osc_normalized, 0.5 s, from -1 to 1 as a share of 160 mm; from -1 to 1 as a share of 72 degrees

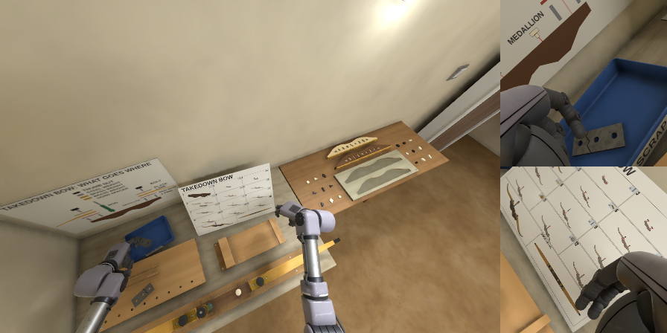R 462 -157 146, 0 0 -100, 69 72 0, 48, tips 15 15 124, 23 78 125, 5 78 125, -11 40 66, -27 38 59. L 324 521 73, 0 0 -100, -98 -22 0, 29, tips 15 -16 108, 24 -77 109, 5 -44 74, -11 -40 66, -27 -38 59. Base. Head 0 58. Camera 229 0 968, 53 0 -85, 0 -100 0

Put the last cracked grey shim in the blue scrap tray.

[0.000, 0.000, 0.000, 0.000, 0.000, 0.000, 0.01, 0.000, 0.000, 0.000, 0.000, 0.000, 0.000, 0.000, 0.000, 0.000, 0.000, 0.000, 0.000, 0.000, 0.000, 0.000, -0.490, -0.138, 0.007, 0.000, 0.003, 0.270, 0.40, 0.000, 0.000, 0.000, 0.000, 0.000, 0.000, 0.000, 0.000, 0.000, 0.000, 0.000, 0.000, 0.000, 0.000, 0.000, 0.000, 0.000, 0.000, 0.000, 0.000]
